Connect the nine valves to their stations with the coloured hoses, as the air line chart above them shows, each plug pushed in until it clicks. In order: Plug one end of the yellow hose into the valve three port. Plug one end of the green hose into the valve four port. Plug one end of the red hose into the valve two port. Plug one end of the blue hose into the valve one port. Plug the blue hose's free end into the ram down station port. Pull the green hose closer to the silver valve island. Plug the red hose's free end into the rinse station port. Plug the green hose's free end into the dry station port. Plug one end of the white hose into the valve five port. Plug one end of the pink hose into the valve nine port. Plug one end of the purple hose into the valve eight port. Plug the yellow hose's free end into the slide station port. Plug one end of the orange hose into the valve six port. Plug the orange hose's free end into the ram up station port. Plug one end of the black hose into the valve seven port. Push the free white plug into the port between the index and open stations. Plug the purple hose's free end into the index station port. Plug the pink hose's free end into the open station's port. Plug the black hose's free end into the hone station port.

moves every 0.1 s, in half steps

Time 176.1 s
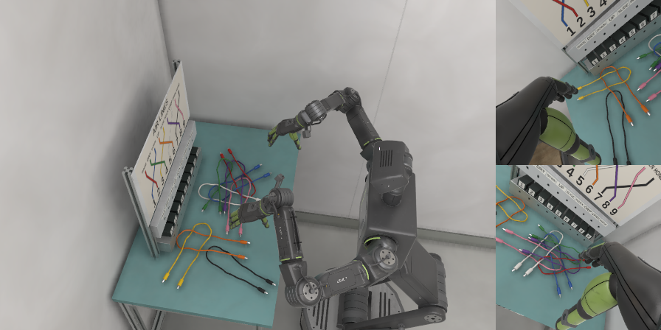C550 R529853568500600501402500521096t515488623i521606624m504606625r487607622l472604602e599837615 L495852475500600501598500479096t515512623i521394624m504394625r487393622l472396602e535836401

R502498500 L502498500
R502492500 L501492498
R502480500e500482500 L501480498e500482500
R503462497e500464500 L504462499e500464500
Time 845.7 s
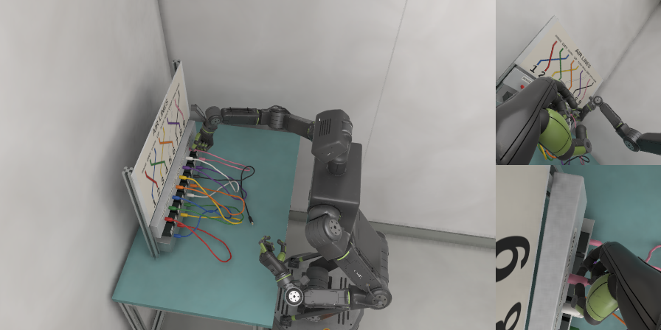C550 R429897598439559447519576562001t515536606i519559609m506546562r490543556l477542551e527867620 L516875473510490599587549496017t517475606i517431608m506456575r490460566l479461559e605894426

Rt505516491i504481488m500500499r500501499l501500499
Rt504514492i503483490l500500499
Rt504508496i502489493m500499502r500499501l501499501
Rt503498500i500501497m500499506r500497506l501497504
Rt502491500i499510498m500499509r500497509l501497509
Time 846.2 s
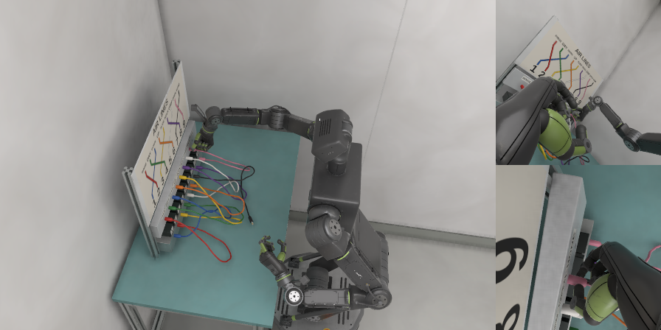C550 R430897598439559447519576562002t515534606i518559609m506545564r490542557l478541552e527867620 L516875473510490599587549496017t517475606i517431608m506456575r490460566l479461559e605894426

Rt502490501i499511499r500498505
Rt501491501i499510500m500500506r500500503
Rt500496500i499504500m500499505r500500504
Rt500499500i500501500
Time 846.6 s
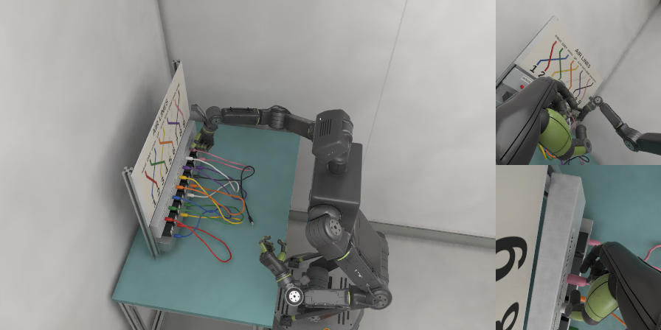C550 R430897598439559447519576562018t517524607i517570607m506544573r490541563l478539559e527867620 L516875473510490599587549496017t517475606i517431608m506456575r490460566l479461559e605894426

Ri500499501r500500505
Rt500501500i500499500r500500504
Ri500499500
hold
R502498500
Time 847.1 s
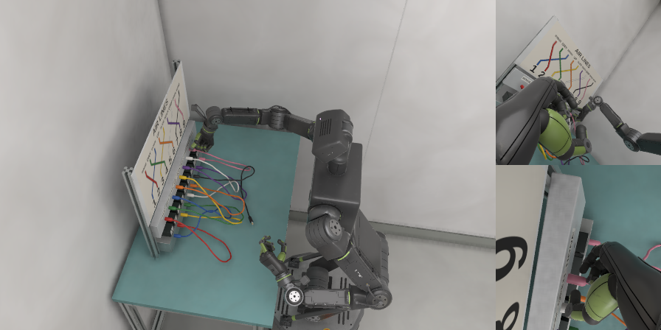C550 R430897598439559447519576562017t517525606i517569608m506543574r490540568l478539559e527867620 L516875473510490599587549496017t517475606i517431608m506456575r490460566l479461559e605894426

R508490509504494501500
R518482517506486501500r499500500
R532476518509480502500r500500499
R545472514511476502500r500500498
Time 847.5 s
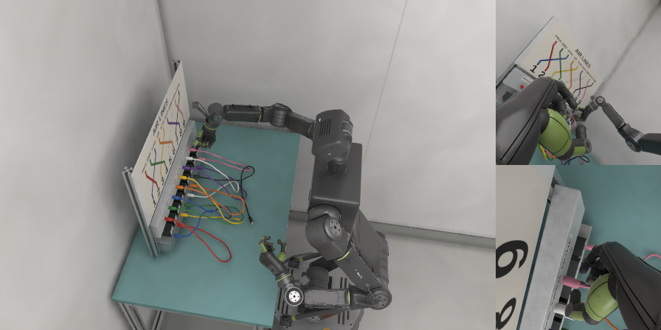C550 R434894601444561444513574566016t517525606i517569608m506543574r490540569l478539559e530865623 L516875473510490599587549496017t517475606i517431608m506456575r490460566l479461559e605894426

R560474507512470500500
R573476500516464499500r500500498
R582478494518458497500
R588478491517452495500
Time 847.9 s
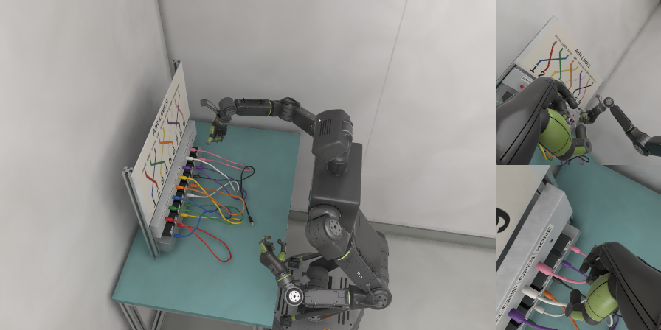C550 R449889601460568438495566575016t517525606i517569608m506543574r490540566l478539559e540863630 L516875473510490599587549496017t517475606i517431608m506456575r490460566l479461559e605894426

R591478487517446493500
R592480480517442493500e548474529
R585484467515442495500e543476524
R580488452512442498500
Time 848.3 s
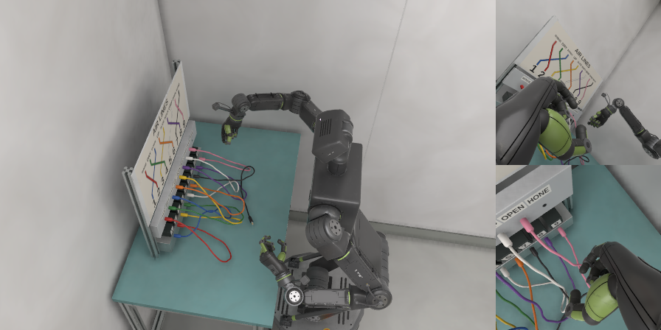C550 R470885597489577437466557575016t517525606i517569608m506543574r490540566l478539559e551858637 L516875473510490599587549496017t517475606i517431608m506456575r490460566l479461559e605894425

R568494438508440500500
R555498428504440501500
R543502418501440504500
R534504412497440507500
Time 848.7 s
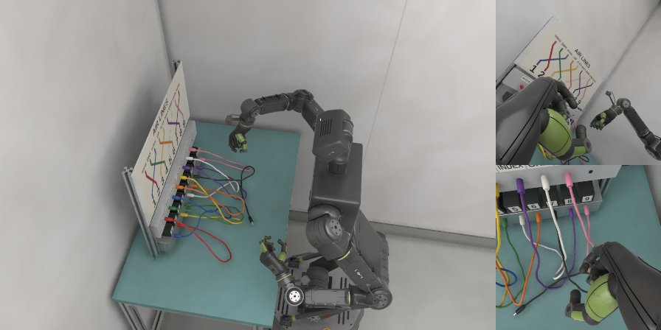C550 R483885582515580441435553555016t517525606i517569608m506543574r490540566l478539559e553858637 L516875473510490599587549496017t517475606i517431608m506456575r490460566l479461559e605894425

R525508408494442509500
R518512405492444512500
R514516402490448514500
R512522402489450514500
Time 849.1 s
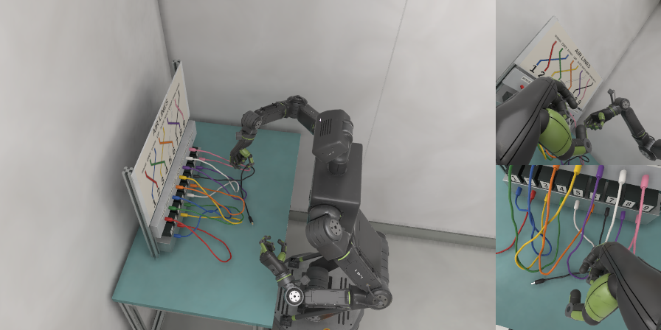C550 R488887564531579447416549524016t517525606i517569608m506543574r490540566l478539559e546864633 L516875473510490599587549496017t517475606i517431608m506456575r490460566l479461559e605894425

R512538404486452513500
R511554410488454511500
R509574429491462508500
R505588450497470507500
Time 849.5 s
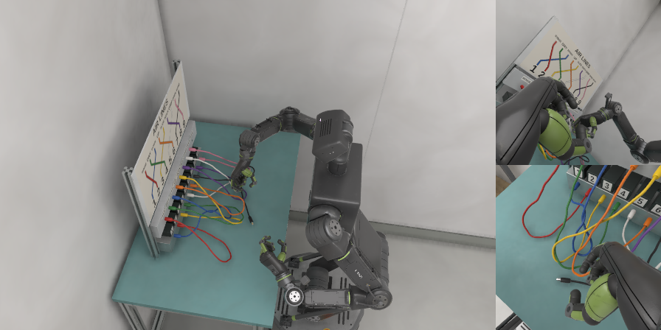C550 R491900543543578454410541486016t517525606i517569608m506543574r490540566l478539559e540875625 L516875473510490599587549496017t517475606i517431608m506456575r490460566l479461559e605894425

R503590471501478506500
R501586485505482505500e506526487
R501574496505486505500
R500562498505490505500
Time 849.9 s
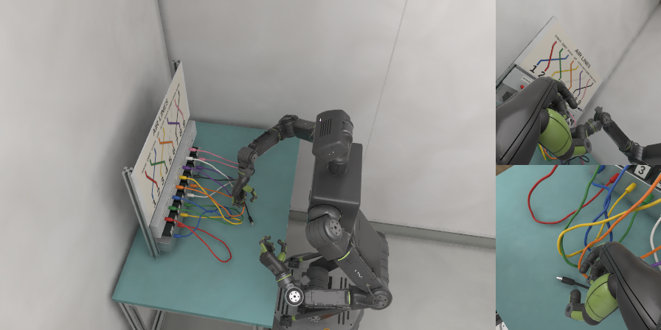C550 R492919539547580463412539473016t517525606i517569608m506543574r490540566l478539559e541881621 L516875473510490599587549496017t517475606i517431608m506456575r490460566l479461559e605894425

R500548498505492505500
R500534498503494506500
R500518498
hold
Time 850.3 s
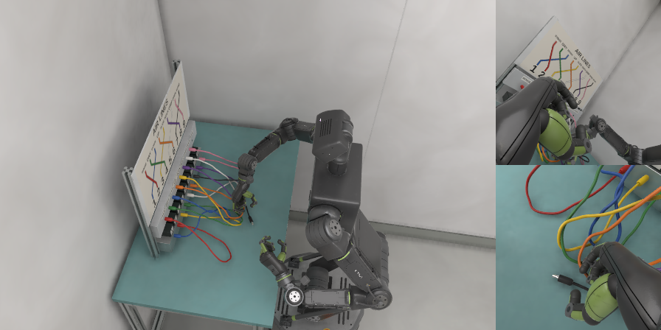C550 R492927538546583468412537469016t517525606i517569608m506543574r490540566l478539559e542884620 L516875473510490599587549496017t517475606i517431608m506456575r490460566l479461559e605894425

R500498500500500500500
hold
R500500500
R502506498498500509500
R505512493495500517500
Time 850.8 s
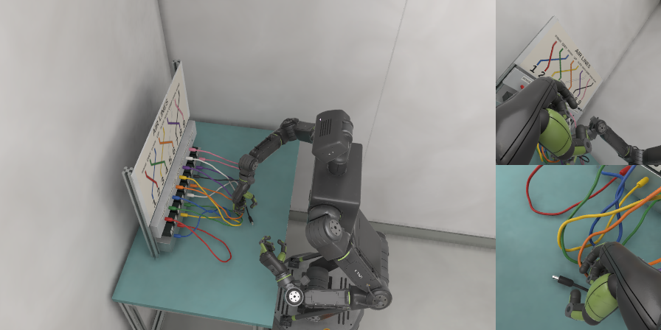C550 R492928538543584467411533469016t517525606i517569608m506543574r490540566l478539559e543885620 L516875473510490599587549496017t517475606i517431608m506456575r490460566l479461559e605894425

R506518491492502524500
R508522488489502529500
R510526488488502533500
R510528488490502532500
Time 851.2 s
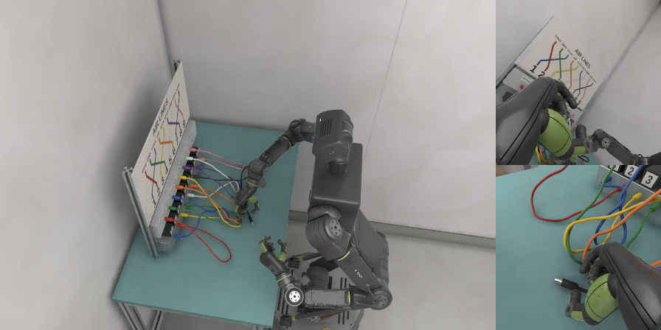C550 R493933535523589460406510468016t517525606i517569608m506543574r490540566l478539559e552888622 L516875473510490599587549496017t517475606i517431608m506456575r490460566l479461559e605894425

R506530491492502524500
R503530493494500513500
R502526498497500507500
R500518498
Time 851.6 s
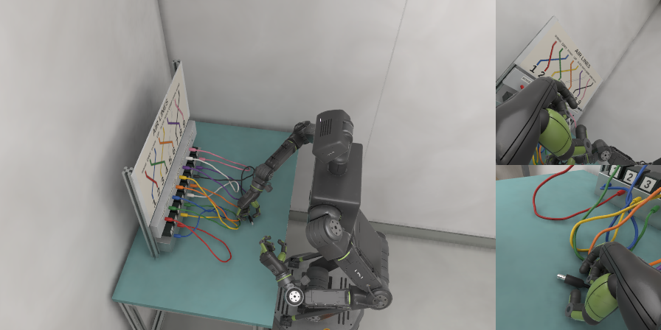C550 R494939534514589457405500468016t517525606i517569608m506543574r490540566l478539559e559891621 L516875473510490599587549496017t517475606i517431608m506456575r490460566l479461559e605894425

hold
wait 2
R500504500
Rt500505500i500496500
hold
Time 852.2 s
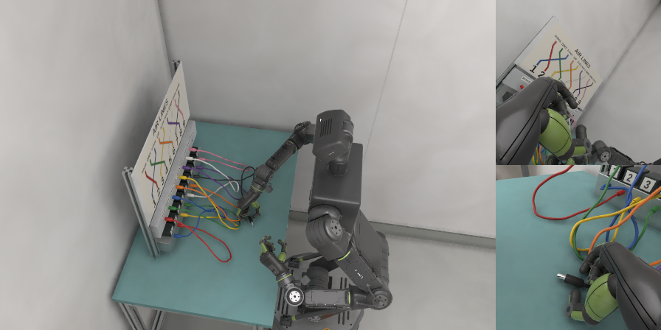C550 R493939534513589457405499468015t517526606i517568607m506543574r490540566l478539559e559892621 L516875473510490599587549496017t517475606i517431608m506456575r490460566l479461559e605894425

R500502500i500495500
R500500500i501495500
Ri501495500
Rt501501500i501495500
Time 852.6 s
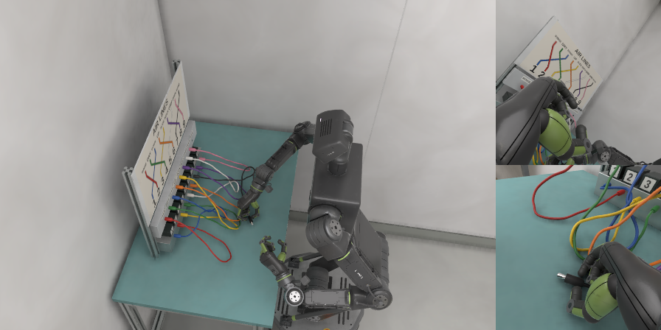C550 R493939534514589457405499468008t517530606i518562608m506543574r490540566l478539559e559892621 L516875473510490599587549496017t517475606i517431608m506456575r490460566l479461559e605894425

Rt500502500i500495500
Rt500503500i500495500
Rt500504500i500495500
Rt501505498i501495498m500500499
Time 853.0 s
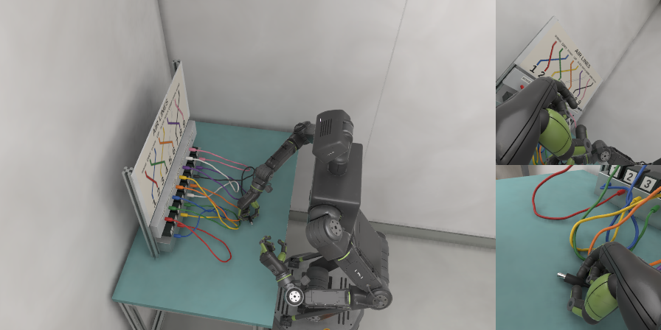C550 R493939534514589457405500468004t517532607i518558608m506543574r490540566l478539559e559892621 L516875473510490599587549496017t517475606i517431608m506456575r490460566l479461559e605894425

Rt502516492i503485491m500500497r500500498l501500498
Rt503525484i505477483r500500497
R500500500t504526482i506476481m500500497l501500497
R502494500m500500497r500500497
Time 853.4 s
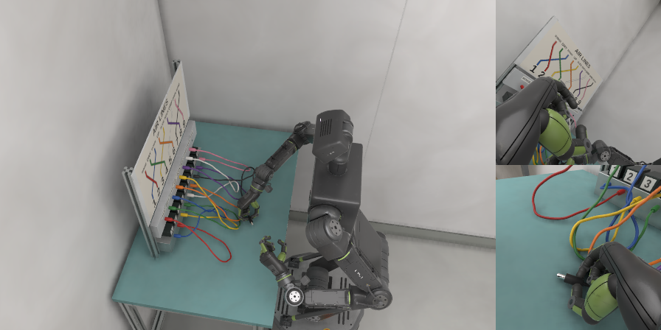C550 R493939534514589457405500468001t518534606i519557608m506543571r490540564l479539557e559892621 L516875473510490599587549496017t517475606i517431608m506456575r490460566l479461559e605894425

R502484500t504526482m500500497r500500497l501500498
R500472500i506475480m500500497r500500497l500500498
R500464500m500500497r500500497l500500498
R500456500
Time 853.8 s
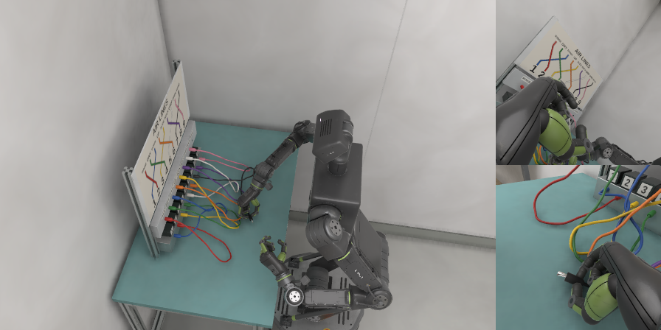C550 R494934534514589457405500468001t518535606i518558608m506543567r490540561l479539554e558890622 L516875473510490599587549496017t517475606i517431608m506456575r490460566l479461559e605894425

R500454500t503526482i506474480m500500497r500501497l500501498
R498456500
R500464500
R500480500t504526481m500501498r500501498l500501498
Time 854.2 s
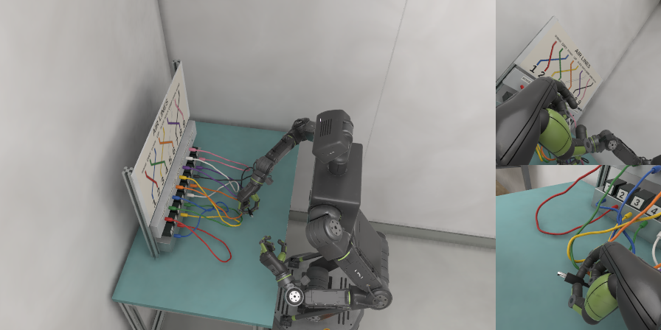C550 R494925534514589457405500468000t518535607i518558609m506543565r490541558l479540553e556888623 L516875473510490599587549496017t517475606i517431608m506456575r490460566l479461559e605894425

hold
hold
Rm500501499r499501499l500501500
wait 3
R498500502
